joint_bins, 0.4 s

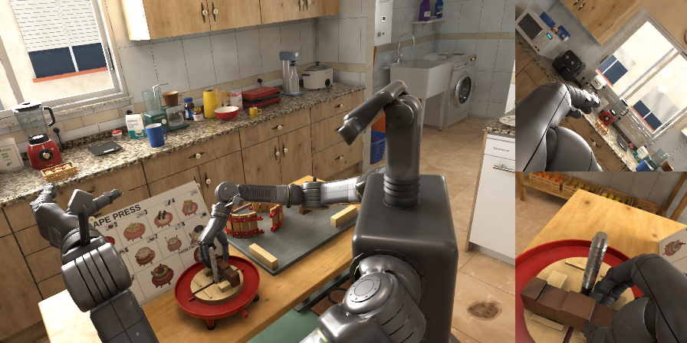R joints 60 31 -49 79 91 -76 -15, 511 -90 925, -32 22 -92, 54 84 1, 20, tips 15 29 124, 24 64 125, 7 64 125, -10 42 56, -22 41 51. L joints 59 41 -1 102 73 -59 77, 543 262 1353, 36 -93 2, -92 -36 -16, 96, tips 15 12 123, 21 -106 124, 4 -106 125, -13 -107 122, -28 -104 102. Torso joints 293. Base. Camera 13 671 1622, 37 -83 -41, -93 -36 -10

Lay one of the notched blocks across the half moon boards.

127 128 128 128 128 129 127 56 126 108 135 129 139 131 129 139 132 128 128 127 128 128 128 128 128 128 128 128 128 128 255 128 128 128 128 128 128 128 128 128 128 128 128 128 128 128 128 128 128 128
